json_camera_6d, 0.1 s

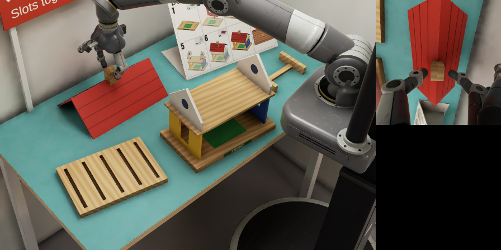R -260 -192 1979, -6 67 74, -67 -57 47, 49, tips 0 -37 176, 30 125 156, 0 35 178, -30 125 157. Camera 1443, 3 -70 -72
{"arm": {"position": [-0.260, -0.192, 1.979], "rotation": [-0.736, 0.470, -0.487, -0.674, -0.573, 0.465], "gripper": 0.049, "thumb": [0.000, -0.037, 0.176], "index": [0.030, 0.125, 0.156], "middle": [0.000, 0.035, 0.178], "ring": [-0.030, 0.125, 0.157]}}

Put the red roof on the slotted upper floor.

{"arm": {"position": [-0.260, -0.184, 1.988], "rotation": [-0.736, 0.469, -0.488, -0.674, -0.575, 0.463], "gripper": 0.040, "thumb": [0.000, -0.033, 0.176], "index": [0.030, 0.124, 0.157], "middle": [0.000, 0.030, 0.178], "ring": [-0.030, 0.125, 0.157]}}
